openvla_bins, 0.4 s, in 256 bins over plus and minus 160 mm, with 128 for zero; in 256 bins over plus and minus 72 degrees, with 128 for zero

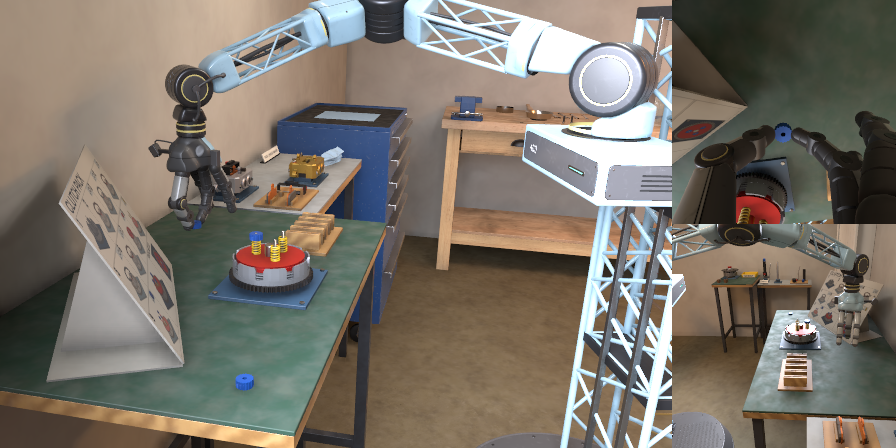R -304 -16 1376, -3 95 32, 39 -29 88, 21, tips 0 -24 176, 30 100 174, 0 20 178, -30 101 173. Base. Camera 1353, 3 -95 -30

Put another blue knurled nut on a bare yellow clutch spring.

172 102 93 129 66 108 10 128 128 128 128 128 128 128 128 128 128 128 128 128 128 128
